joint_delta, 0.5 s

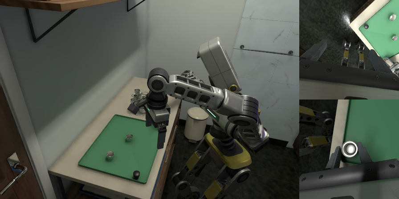R joints 110 111 -126 138 -83 64 -52, 253 -277 44, 13 50 -86, 97 -26 0, 41. L joints 142 14 -134 52 -36 104 -155, 495 176 402, 0 0 -100, 0 -100 0, 110. Torso joints 387. Base. Camera 706 674 869, -30 -80 -52, -94 33 5

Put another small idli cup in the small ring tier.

R509511557514535546520490 L500500500501500500500500 B500500500
